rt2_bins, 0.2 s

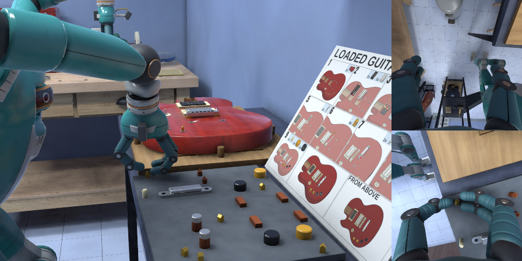R 380 -302 866, 6 25 -97, 97 -23 0, 12, tips 0 -15 129, 12 14 131, -12 14 131. L 341 417 1026, 0 0 -100, 0 -100 0, 126, tips 0 75 145, 12 -74 147, -12 -74 147. Base. Camera 287 -1158 1209, 21 93 -29, 98 -22 0

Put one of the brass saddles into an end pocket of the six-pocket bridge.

0 128 128 126 128 128 128 230 128 128 128 128 128 128 128 128 128 128 128 128 128 128 128 0 128 128 128 128 128 128 128 128 128 128 128 128
